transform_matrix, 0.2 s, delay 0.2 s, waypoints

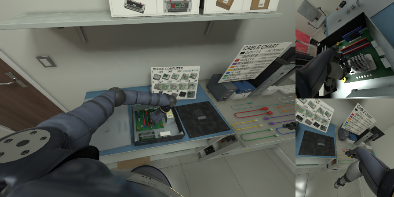R 411 -411 373, 0 0 -100, 100 0 0, 96, tips 15 -12 123, 21 106 124, 4 106 125, -13 107 122, -28 104 102. L 477 99 61, 10 -12 -99, 68 -72 16, 8, tips 23 -37 123, 23 -62 125, 5 -56 124, -9 -41 58, -21 -41 53. Base. Camera 123 27 726, 60 24 -76, 37 -93 0
right matrix: 0.000 1.000 -0.001 0.411 1.000 0.000 0.001 -0.411 0.001 -0.001 -1.000 0.373; gripper: 0.096; thumb: 0.015 -0.012 0.123; index: 0.021 0.106 0.124; middle: 0.004 0.106 0.125; ring: -0.013 0.107 0.122; little: -0.028 0.104 0.102
left matrix: 0.728 0.677 0.105 0.477 0.685 -0.718 -0.121 0.099 -0.007 0.160 -0.987 0.061; gripper: 0.008; thumb: 0.023 -0.037 0.123; index: 0.023 -0.062 0.125; middle: 0.005 -0.056 0.124; ring: -0.009 -0.041 0.058; little: -0.021 -0.041 0.053
base: 0.000 0.000 0.000

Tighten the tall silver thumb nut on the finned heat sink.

right matrix: 0.000 1.000 0.000 0.409 1.000 0.000 0.000 -0.409 0.000 0.000 -1.000 0.374
left matrix: 0.734 0.671 0.106 0.477 0.679 -0.725 -0.113 0.102 0.001 0.155 -0.988 0.064; gripper: 0.001; thumb: 0.016 -0.045 0.120; index: 0.023 -0.054 0.123; middle: 0.006 -0.054 0.122; ring: -0.010 -0.041 0.057; little: -0.021 -0.042 0.051
